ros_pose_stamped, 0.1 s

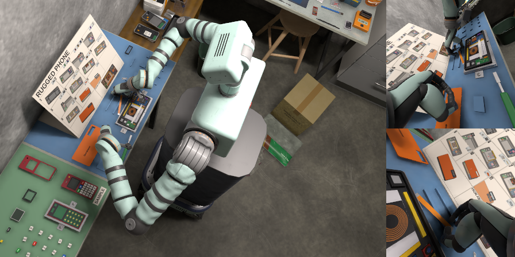R 426 -22 805, 3 -2 -100, 94 33 2, 5, tips 14 27 90, 15 52 92, 5 37 62. L 374 198 862, 0 0 -100, -64 77 0, 0, tips 14 -35 88, 16 -43 90, 6 -37 53. Base. Camera 80 625 2297, -1 -40 -92, -91 -38 17
right_pose: {position: {x: 0.4258, y: -0.0216, z: 0.8051}, orientation: {x: 0.580, y: 0.814, z: 0.002, w: 0.017}}
right_gripper: {position: 0.0048}
right_thumb: {thumb_x: 0.0144, thumb_y: 0.0272, thumb_z: 0.0903}
right_index: {index_x: 0.0150, index_y: 0.0522, index_z: 0.0917}
right_middle: {middle_x: 0.0048, middle_y: 0.0369, middle_z: 0.0623}
left_pose: {position: {x: 0.3742, y: 0.1981, z: 0.8623}, orientation: {x: -0.342, y: 0.940, z: -0.001, w: 0.001}}
left_gripper: {position: 0.0000}
left_thumb: {thumb_x: 0.0143, thumb_y: -0.0353, thumb_z: 0.0878}
left_index: {index_x: 0.0162, index_y: -0.0431, index_z: 0.0895}
left_middle: {middle_x: 0.0057, middle_y: -0.0374, middle_z: 0.0527}
base: {forward: 0.0000, left: 0.0000, turn_left: 0.000}

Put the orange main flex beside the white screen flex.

right_pose: {position: {x: 0.4259, y: -0.0216, z: 0.8051}, orientation: {x: 0.580, y: 0.814, z: 0.002, w: 0.018}}
right_gripper: {position: 0.0047}
right_thumb: {thumb_x: 0.0145, thumb_y: 0.0279, thumb_z: 0.0904}
right_index: {index_x: 0.0149, index_y: 0.0521, index_z: 0.0916}
right_middle: {middle_x: 0.0047, middle_y: 0.0371, middle_z: 0.0624}
left_pose: {position: {x: 0.3743, y: 0.1983, z: 0.8623}, orientation: {x: -0.342, y: 0.940, z: -0.001, w: 0.001}}
left_thumb: {thumb_x: 0.0153, thumb_y: -0.0333, thumb_z: 0.0878}
left_index: {index_x: 0.0172, index_y: -0.0441, index_z: 0.0896}
left_middle: {middle_x: 0.0057, middle_y: -0.0374, middle_z: 0.0507}
